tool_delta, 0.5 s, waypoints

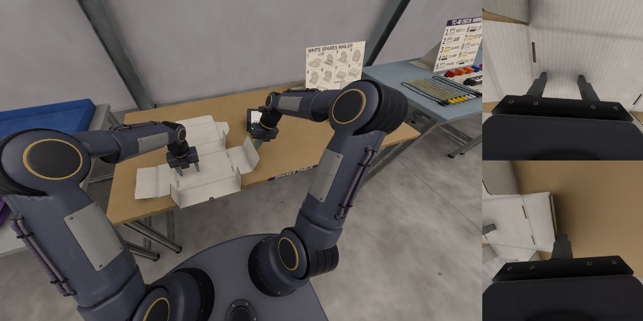R 65 537 492, -29 95 -9, 91 31 29, 0. L -227 583 397, 0 100 0, 95 0 32, 62. Base. Head -18 52. Camera 598, 0 79 62, 100 0 0

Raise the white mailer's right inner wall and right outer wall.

R501406485501500500501 L499500508500500500501 B500500500
